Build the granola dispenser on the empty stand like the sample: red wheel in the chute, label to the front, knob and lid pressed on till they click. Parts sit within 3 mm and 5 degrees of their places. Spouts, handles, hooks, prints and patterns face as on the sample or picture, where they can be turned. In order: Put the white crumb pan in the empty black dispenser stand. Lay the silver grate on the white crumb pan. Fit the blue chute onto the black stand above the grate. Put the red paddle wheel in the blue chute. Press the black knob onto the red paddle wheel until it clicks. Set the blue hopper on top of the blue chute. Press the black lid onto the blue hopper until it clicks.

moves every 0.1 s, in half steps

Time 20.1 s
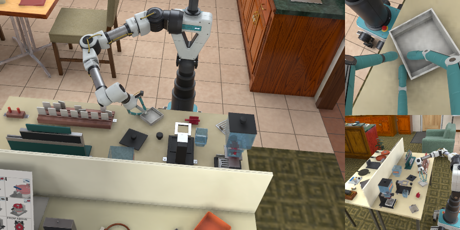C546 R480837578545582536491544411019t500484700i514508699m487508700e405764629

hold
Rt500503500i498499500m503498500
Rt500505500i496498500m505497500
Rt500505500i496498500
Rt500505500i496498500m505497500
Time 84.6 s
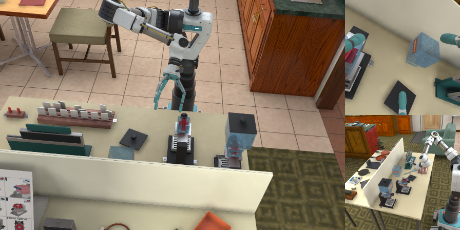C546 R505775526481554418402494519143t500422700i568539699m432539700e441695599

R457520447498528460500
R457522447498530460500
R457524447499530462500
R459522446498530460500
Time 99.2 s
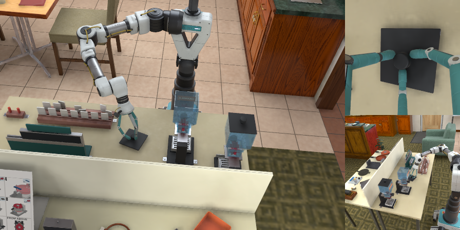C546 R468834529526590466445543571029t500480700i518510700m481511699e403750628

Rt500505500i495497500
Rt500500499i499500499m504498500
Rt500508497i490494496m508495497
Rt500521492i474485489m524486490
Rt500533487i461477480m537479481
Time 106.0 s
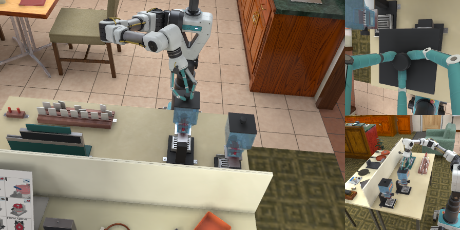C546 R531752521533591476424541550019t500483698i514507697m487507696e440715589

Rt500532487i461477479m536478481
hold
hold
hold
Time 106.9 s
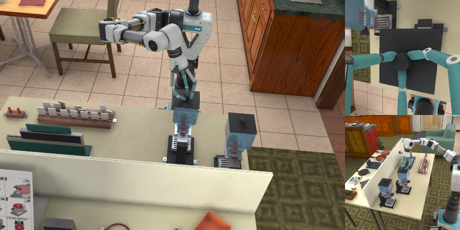C546 R531752522533591476423541550019t500483698i514507697m487507697e440715590

Rt500524492i470482486m528483487
R504498501t500508498i489494497m510494497
R504494501t500499500i500501500m500501500
Ri501501500m499501500
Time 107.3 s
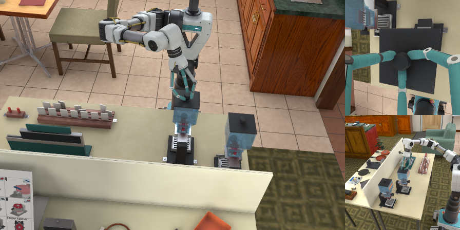C546 R531752522533591476423541550023t500481699i516508698m485508697e440715590

R503494500t500499499i501501500m499501500
R503492500t500498500i501500500m499501500
R503490502t500494500i506503500m495503500
R503490502t500488501i513507501m487507502
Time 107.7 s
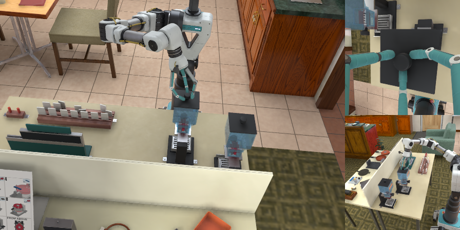C546 R531752521533591476423541550033t500476698i520511698m481512698e440714589

Ri514508501m485507502
Rt500494501i507505501m491505502
Rm498501501
Ri499500500m501500500
Rt500499500m501500500
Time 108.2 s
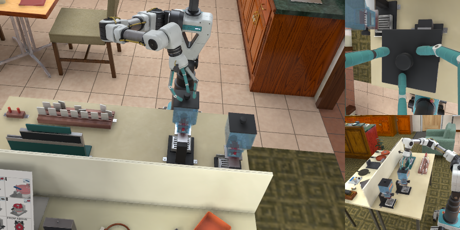C546 R531751522533591476423541550054t500468699i529517699m471516699e441714589

R499492504
R494478511
R482462527496504499500e471486525
R469452547491508496500e449482544
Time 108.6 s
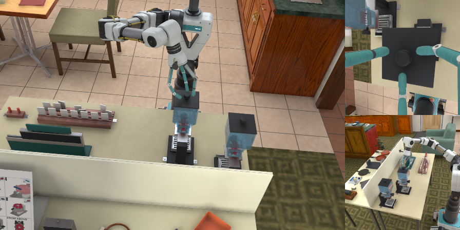C546 R529747523533591475424541550054t500467699i529517699m471517699e440713591

R458458568483514492500
R451476586476518489500
R453502595471522488500
R459524597467524487500
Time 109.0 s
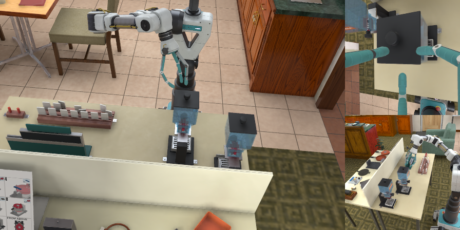C546 R522743534534585461431551551054t500467699i529517699m471517699e425712603

R467546588467524487500
R478566579468524486500
R486586567470524487500
R495602556470524487500
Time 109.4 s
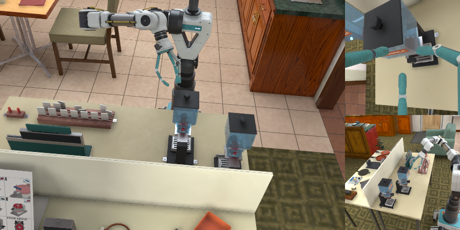C546 R516754547533571438445568549054t500467699i529517699m471517699e411718618

R500602546473522489500e470538535
R506594535477518490500e482536517
R507568523485512493500e491528506
R506538512e494518505
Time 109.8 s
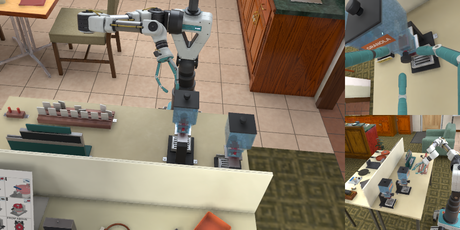C546 R516768552530561427453576545054t500467699i529517699m471517699e408724621

R504514505
hold
R503498502500500500500
hold
R504500501499500502500
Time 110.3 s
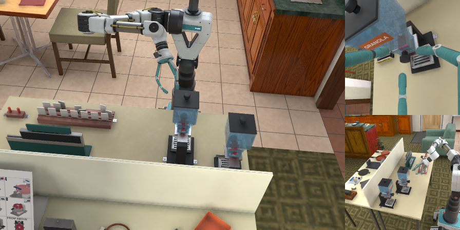C546 R516770552530560426454577544054t500467699i529517699m471517699e408724621

R516506499497500510500
R530516498497498520500
R543528493496498532500
R553536490495498539500
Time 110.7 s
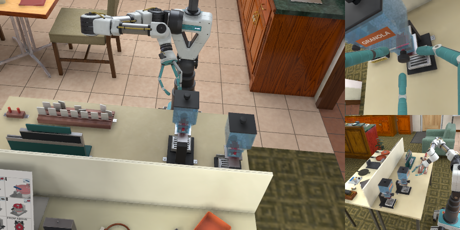C546 R520773551523562425445572542054t500467699i529517699m471517699e414722612

R556540490494498544500
R557542488493496545500e616464398
R554546486493496545500
R549554485493496545500
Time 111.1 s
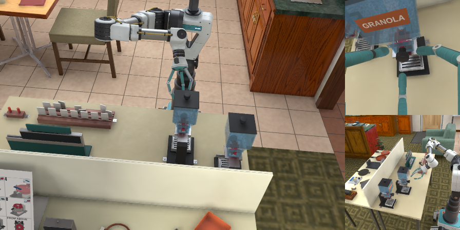C546 R528781548509563423427557538054t500467699i529517699m471517699e434716593

R541568479494498541500
R531582473495498536500
R517584468497498528500
R508576466497498520500e540534470
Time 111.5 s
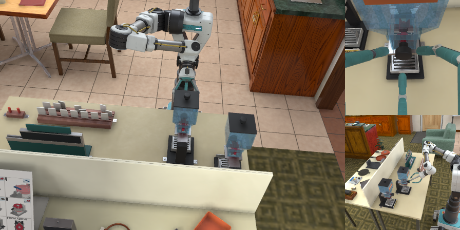C546 R532794543497562422417542536054t500467699i529517699m471517699e452718582

R502558471e519528485
R500542477e508520493
R501524486
hold
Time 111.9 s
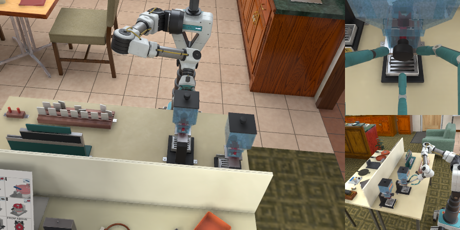C546 R532801539495561421415539536054t500467699i529517699m471517699e455722579

hold
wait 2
Rt500505500i496498500m504498500
hold
R500498503t500505500i496498500m504498500
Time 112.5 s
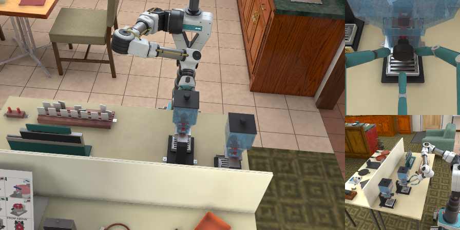C546 R532802539495561421415539536047t500471699i526516699m474515699e455722579

Rt500501500i500499500m501499500
Rt500505499i494496499m506496499
Rt500501500i499499500m501499500
Rt500503499i496498499m504498499
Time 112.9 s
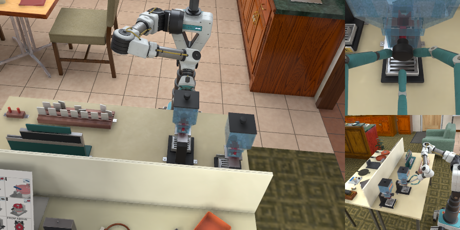C546 R532802539495561421415539536039t500474699i523513699m479512699e455722580

Rt500499501i500500501m498501501
Rt500499501
Rt500498501
R503498502501500506500
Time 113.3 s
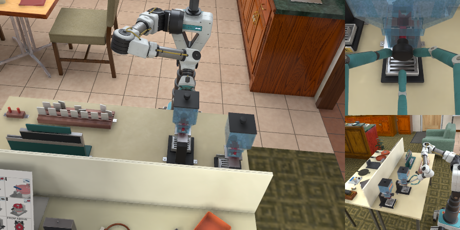C546 R532802539495561421415539536041t500473700i523514700m477513700e455722580

R504498501501500516500t500500499
R504498501500500523500t500501500
R506498502502500527500
R506498502502500524500
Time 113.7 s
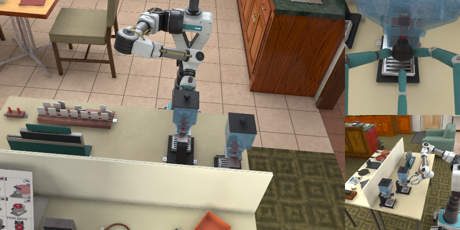C546 R532802539489561422412530536041t500473700i523514700m477513700e460721578

hold
R502498501
hold
hold
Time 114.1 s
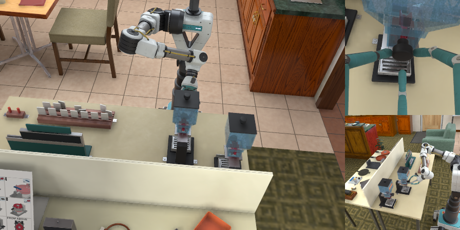C546 R531802539485561422410524536041t500473700i523514700m477513700e464720577

hold
R502498504499500504500
R504498505500500510500
hold
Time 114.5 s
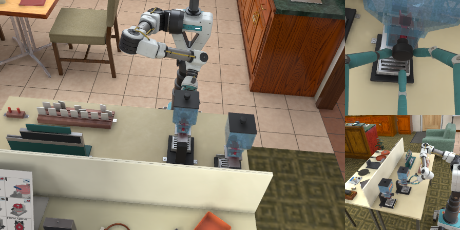C546 R531801539483560422409521536041t500473700i523514700m477513700e465720577

Rt500498500i501501500m498501500
Rt500492500i506503500m493504500
hold
hold
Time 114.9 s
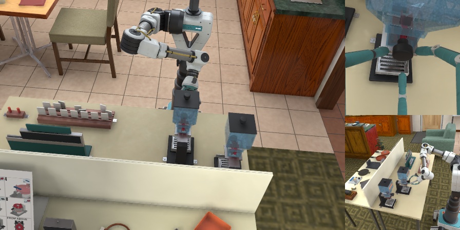C546 R531801539483560422409520536054t500466700i529516700m471517700e466719576

hold
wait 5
R502498501t500506500i495497500m505497500
R499496502
Rt500506500i495497500m505497500
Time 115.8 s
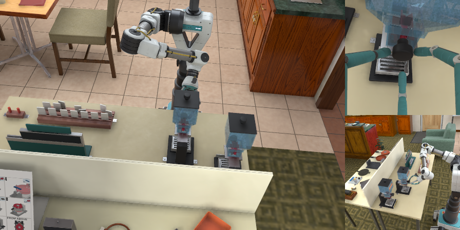C546 R531801539483560422409520536045t500471700i525514700m474515700e466719576

Rt500504499i496498499m504498499
Rt500502500i499499500m502499500
R503498502500500503500
R504498501500500513500
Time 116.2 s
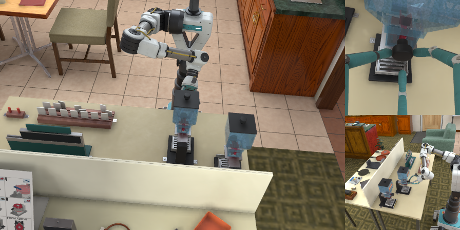C546 R531801539482560422409520536041t500473700i524513700m477513700e466719576

R506498502500500523500
R506500502501500531500e567472491
R506498502502500534500e575460497
R503498502
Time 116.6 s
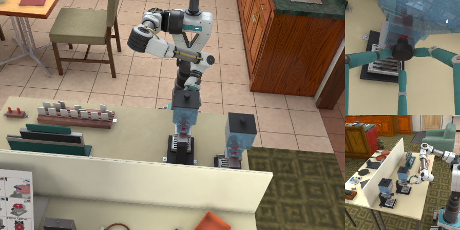C546 R531801539473557422407504536041t500473700i524513700m477513700e475716575

R503496502500502513500t500498500i501501500m498501500e532480502
Rt500492500i506504500m494504500
Rm494504500
hold
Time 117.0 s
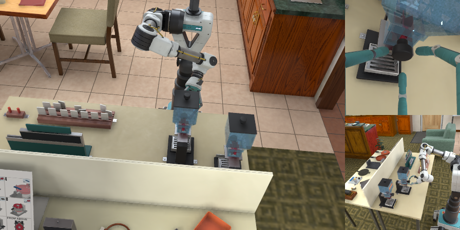C546 R531801540470556423407501536055t500466700i529517700m471517700e480713575

hold
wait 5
R500498503499500484500t500506500i495497500m505497500
R499498502498500473500
R499498502498500473500t500506500i495497500m505497500
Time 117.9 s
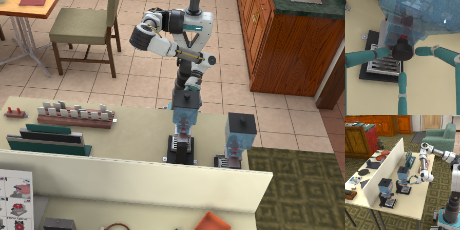C546 R531801540474558423407507537047t500470700i526515700m474515700e476713576

Rt500506500i495497500m505497500
R503498502t500506498i494496498m506496498
Rt500510497i488493496m512493496
R503498502501500511500t500502500i499499500m500500501
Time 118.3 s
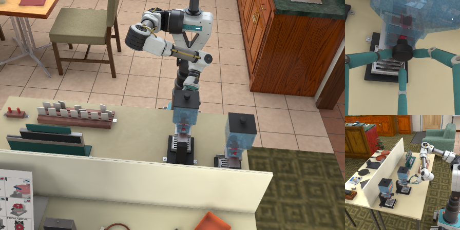C546 R531801539478559422408514536034t500475699i521513699m482510698e472714576

R503498502502500524500t500500501i500498500m498501501
R506500502502500534500t500505499i495495499m501499500
R506498502500500536500t500508497i490493497m508495497e572480498
R506498502501500526500t500506498i493495498m505497499
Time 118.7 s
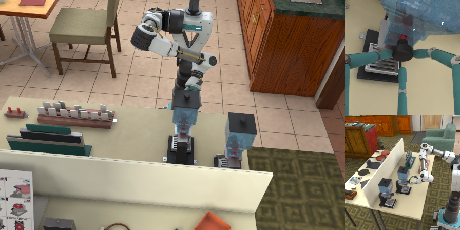C546 R531801540469555423407499536031t500476699i520514699m485508698e481713575

Rt500504499i495494498m501500500
R500498503t500503500i497494499m497502501
Rt500502500i498495499m496502501
Rt500502500i499495499
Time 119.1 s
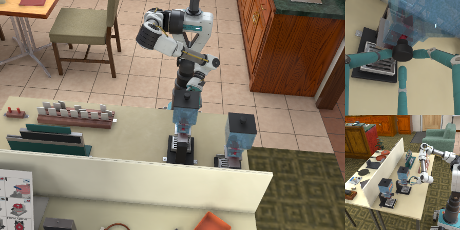C546 R531801540466554423407493536032t500475699i520513699m485509698e485711576

Ri499497500m497502501
Rt500501500i499498500m500501500
Rt500501500i499500500m502499500
Rt500499500i500501500m501499500
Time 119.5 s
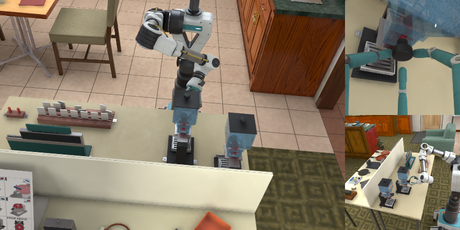C546 R530801540466554423407493536034t500474700i521514700m483510698e485711576

Rt500498500i501501500m499500500
Rt500497500i502501500m498501500
Rt500497500i503501500m497502500
Rt500492500i507503500m490506501
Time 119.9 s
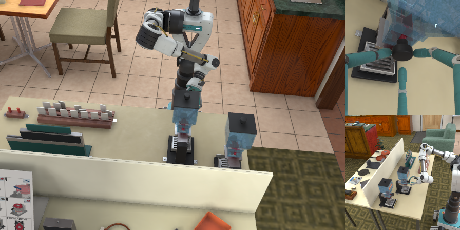C546 R530801540466554423407493536039t500471700i523515700m482510698e485711576

Rt500495500m489506501
Rt500497500
Rm496502500
Rm498501500
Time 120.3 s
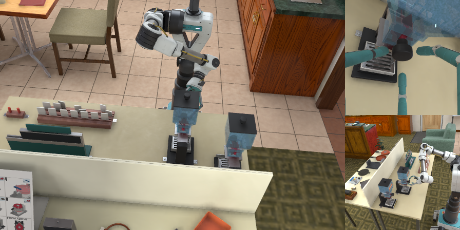C546 R530801540466554423407493536055t500466700i529518700m471517699e485711576

Rm499501500
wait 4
R507490513e517476508
R514480528e529454515
R524462551e546438522
